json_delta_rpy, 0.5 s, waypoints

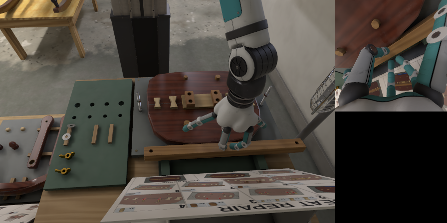R 673 258 924, 14 0 -99, 99 -1 14, 24, tips 0 -20 146, 113 -36 129, 11 16 147, -12 16 147, -113 -37 129. Base. Camera 958 70 1435, -61 4 -79, 6 100 1

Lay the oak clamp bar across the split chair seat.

{"arm": {"position": {"x": -2.6, "y": -1.7, "z": -10.6}, "rotation": {"roll": -0.4, "pitch": -0.3, "yaw": 0.0}, "thumb": {"thumb_x": 0.0, "thumb_y": 0.4, "thumb_z": 0.2}, "index": {"index_x": 0.6, "index_y": -0.1, "index_z": 0.0}, "middle": {"middle_x": -0.1, "middle_y": 0.0, "middle_z": 0.0}, "ring": {"ring_x": -0.2, "ring_y": 0.4, "ring_z": -0.2}, "little": {"little_x": -0.4, "little_y": -0.2, "little_z": -0.4}}}
